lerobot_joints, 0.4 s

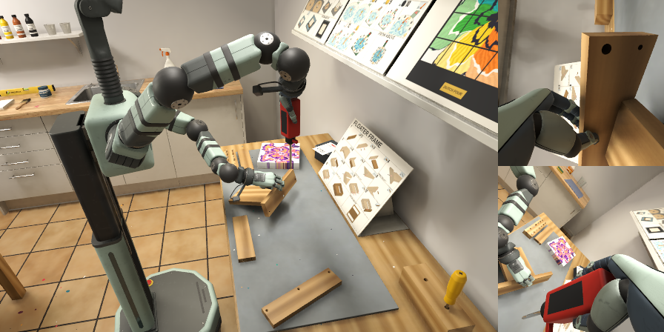R joints 148 35 26 54 56 -84 -127, 515 -351 474, 5 6 -100, 35 94 7, 31, tips -8 17 100, 19 56 104, 6 64 106, -12 61 102. L joints 62 -13 78 68 -22 68 -145, 548 -196 121, 67 24 -71, -64 67 -38, 12, tips 13 -26 104, 18 -49 106, 4 -51 105, -10 -43 100. Torso joints 834. Base. Camera 185 -1081 816, 24 82 -53, 95 -32 -7
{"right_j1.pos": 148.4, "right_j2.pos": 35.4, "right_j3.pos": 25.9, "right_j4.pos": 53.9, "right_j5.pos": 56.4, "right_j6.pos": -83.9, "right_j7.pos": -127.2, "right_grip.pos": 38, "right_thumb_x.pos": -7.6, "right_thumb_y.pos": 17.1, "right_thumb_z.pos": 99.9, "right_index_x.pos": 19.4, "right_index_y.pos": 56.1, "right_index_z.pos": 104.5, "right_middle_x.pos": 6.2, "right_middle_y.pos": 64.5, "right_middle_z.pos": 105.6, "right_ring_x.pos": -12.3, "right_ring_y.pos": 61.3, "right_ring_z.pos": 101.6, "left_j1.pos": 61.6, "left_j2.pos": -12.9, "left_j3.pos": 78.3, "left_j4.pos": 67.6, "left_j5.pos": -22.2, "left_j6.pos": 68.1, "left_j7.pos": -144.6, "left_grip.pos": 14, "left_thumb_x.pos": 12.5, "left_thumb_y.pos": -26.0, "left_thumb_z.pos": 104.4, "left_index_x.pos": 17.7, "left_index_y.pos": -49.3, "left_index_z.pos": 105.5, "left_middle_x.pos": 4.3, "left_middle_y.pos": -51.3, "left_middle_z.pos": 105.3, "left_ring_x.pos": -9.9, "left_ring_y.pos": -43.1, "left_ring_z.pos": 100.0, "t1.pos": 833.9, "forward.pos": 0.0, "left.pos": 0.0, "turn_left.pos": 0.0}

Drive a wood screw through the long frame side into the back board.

{"right_j1.pos": 148.6, "right_j2.pos": 35.5, "right_j3.pos": 25.9, "right_j4.pos": 54.1, "right_j5.pos": 56.6, "right_j6.pos": -83.8, "right_j7.pos": -127.2, "right_grip.pos": 20, "right_thumb_x.pos": 13.8, "right_thumb_y.pos": 64.6, "right_thumb_z.pos": 77.4, "right_index_x.pos": 16.5, "right_index_y.pos": 31.4, "right_index_z.pos": 92.6, "right_middle_x.pos": 4.1, "right_middle_y.pos": 43.9, "right_middle_z.pos": 98.2, "right_ring_x.pos": -9.8, "right_ring_y.pos": 54.0, "right_ring_z.pos": 100.2, "left_j1.pos": 59.3, "left_j2.pos": -15.4, "left_j3.pos": 82.4, "left_j4.pos": 60.9, "left_j5.pos": -18.9, "left_j6.pos": 73.9, "left_j7.pos": -144.3, "left_grip.pos": 0, "left_thumb_x.pos": 20.1, "left_thumb_y.pos": -64.0, "left_thumb_z.pos": 82.4, "left_index_x.pos": 15.8, "left_index_y.pos": -23.2, "left_index_z.pos": 91.1, "left_middle_x.pos": 4.2, "left_middle_y.pos": -39.9, "left_middle_z.pos": 99.5, "left_ring_x.pos": -9.8, "left_ring_y.pos": -43.3, "left_ring_z.pos": 100.1, "t1.pos": 834.0, "forward.pos": 0.0, "left.pos": 0.0, "turn_left.pos": 0.0}
